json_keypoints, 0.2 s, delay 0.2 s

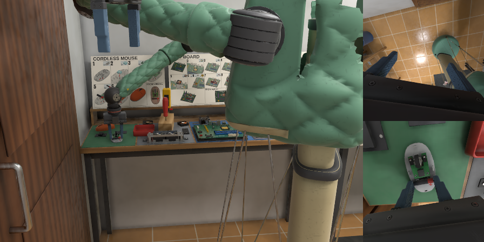R 793 -245 12, 0 1 -100, -84 -55 0, 43. L 298 528 535, 0 0 -100, 0 -100 0, 110. Base. Camera -25 1104 581, 31 -90 -30, -95 -32 -1
{"right": {"points": [793.2, -245.6, 132.1, 819.5, -227.7, 12.1, 766.4, -262.3, 12.0]}, "left": {"points": [298.5, 528.4, 654.6, 298.2, 463.4, 534.6, 298.3, 593.4, 534.6]}, "base": [0.0, 0.0, 0.000]}

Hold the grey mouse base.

{"right": {"points": [793.3, -244.2, 132.1, 826.2, -223.3, 12.1, 760.1, -265.6, 12.2]}, "left": {"points": [298.6, 528.3, 654.5, 298.4, 463.2, 534.6, 298.5, 593.2, 534.5]}}
